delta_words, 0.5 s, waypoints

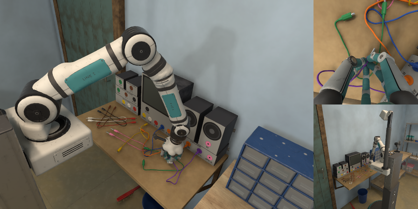R 115 799 725, -12 98 17, 95 7 32, 8, tips 0 -9 146, 17 -5 145, 6 9 146, -8 14 146, -14 -5 146. Base. Camera 853, 4 55 83, 100 -7 0

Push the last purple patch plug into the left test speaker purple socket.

R right 8 up 1 away 1 cw 37 open 3t500519486i477508484m483478479r514474479l526512480
